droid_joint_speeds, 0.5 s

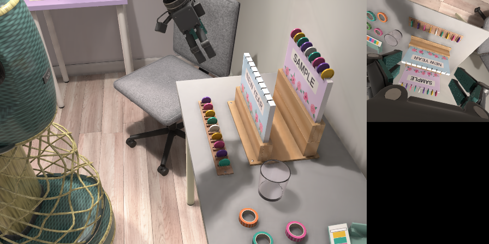R joints 160 18 30 114 130 38 -136, 716 -82 367, 45 8 -89, -18 98 0, 112. Torso joints 589. Camera 702 -959 874, -4 74 -67, 100 4 -2

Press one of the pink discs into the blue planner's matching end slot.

[-0.03, -0.04, 0.00, 0.01, -0.02, -0.04, 0.04, 0.36, 0.000]
